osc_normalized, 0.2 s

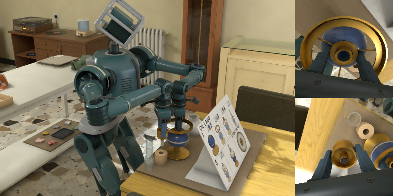R 384 -184 219, 0 0 -100, -63 77 0, 46. L 384 -9 157, 0 0 -100, 52 -85 0, 55. Base. Camera 939 -1313 894, -45 81 -38, 87 49 0

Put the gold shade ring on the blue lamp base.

[0.000, 0.000, 0.000, 0.000, 0.000, 0.000, 0.31, -0.001, 0.002, -0.010, 0.000, 0.000, 0.000, 0.18, 0.000, 0.000, 0.000]
